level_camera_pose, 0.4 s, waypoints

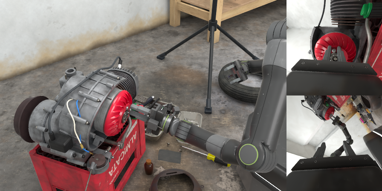R 391 802 1279, -63 -23 -74, 38 74 -56, 58. L -67 710 912, -90 -19 40, -20 98 2, 19. Camera 1117, -2 58 82, 100 4 0
R598700570437477426538574444058 L483677478410481540480598502019

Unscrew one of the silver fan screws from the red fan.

R598701570437476426538574444058 L483678478410481540467588467019
